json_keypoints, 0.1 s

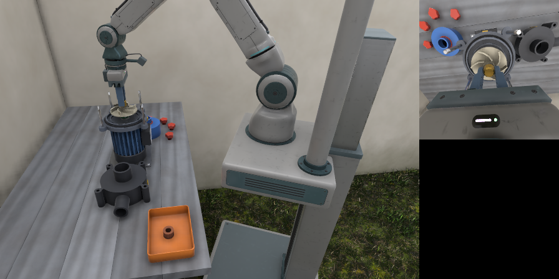R 586 40 1003, 0 0 -100, -41 91 0, 25. Base. Camera 32 814 1401, 24 -82 -52, -96 -29 2
{"arm": {"points": [585.5, 40.1, 1122.6, 594.7, 20.0, 1002.6, 576.5, 60.8, 1002.6]}, "base": [0.0, 0.0, 0.000]}

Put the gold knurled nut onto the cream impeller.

{"arm": {"points": [585.5, 40.0, 1122.5, 596.9, 14.8, 1002.4, 574.4, 65.7, 1002.5]}}
